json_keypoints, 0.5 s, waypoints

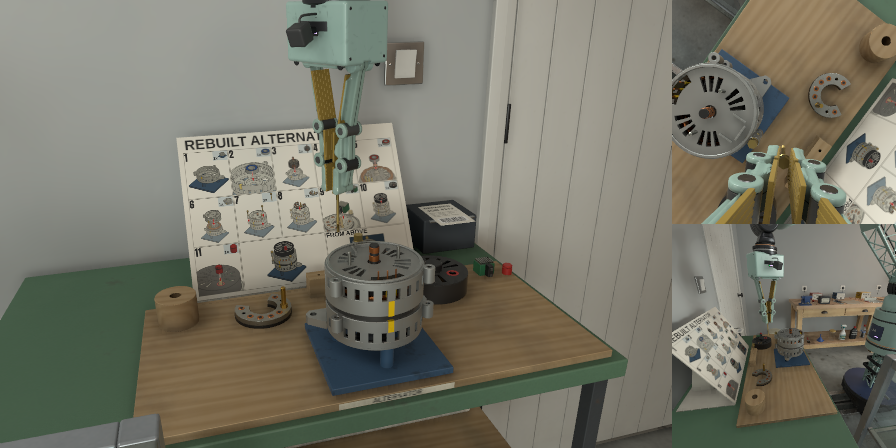R 996 293 247, 2 1 -100, 88 47 2, 11. Camera 245 492 470, 90 -23 -36, -26 -97 -2
{"arm": {"points": [993.5, 292.4, 367.4, 982.4, 286.0, 247.1, 1009.3, 300.4, 247.8]}}

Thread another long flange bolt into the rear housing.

{"arm": {"points": [890.9, 325.0, 401.6, 887.5, 314.9, 281.6, 892.5, 334.2, 281.5]}}
